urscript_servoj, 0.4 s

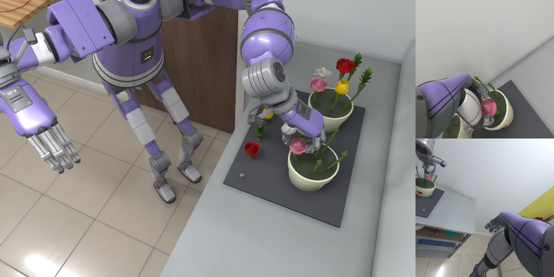R joints 64 98 4 114 -82 89 -155, 389 -392 1196, 0 0 -100, 100 0 0, 96, tips 15 -12 123, 21 106 124, 4 106 125, -13 107 122. L joints 135 5 -108 59 -104 86 -98, 661 47 1047, -6 10 -99, -86 -50 0, 31, tips 15 -22 124, 25 -68 125, 6 -68 125, -10 -43 55. Torso joints 411. Base. Camera 863 -381 1666, -48 36 -80, 65 76 -5
servoj([1.1135, 1.7085, 0.0642, 1.9966, -1.4259, 1.5568, -2.7111]) # right
rq_move(0) # right
set_thumb([0.015, -0.012, 0.123]) # right
set_index([0.021, 0.106, 0.124]) # right
set_middle([0.004, 0.106, 0.125]) # right
set_ring([-0.013, 0.107, 0.122]) # right
servoj([2.3545, 0.0887, -1.8916, 1.0370, -1.8223, 1.4957, -1.7170]) # left
rq_move(172) # left
set_thumb([0.015, -0.022, 0.124]) # left
set_index([0.025, -0.068, 0.125]) # left
set_middle([0.006, -0.068, 0.125]) # left
set_ring([-0.010, -0.043, 0.055]) # left
set_torso([0.411])
set_base([0.000, 0.000, 0.0000])

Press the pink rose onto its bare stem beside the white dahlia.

servoj([1.1162, 1.7071, 0.0623, 1.9972, -1.4269, 1.5582, -2.7106]) # right
servoj([2.3568, 0.0906, -1.8902, 1.0390, -1.8220, 1.4967, -1.7198]) # left
rq_move(183) # left
set_thumb([0.015, -0.021, 0.124]) # left
set_index([0.025, -0.070, 0.125]) # left
set_middle([0.006, -0.069, 0.125]) # left
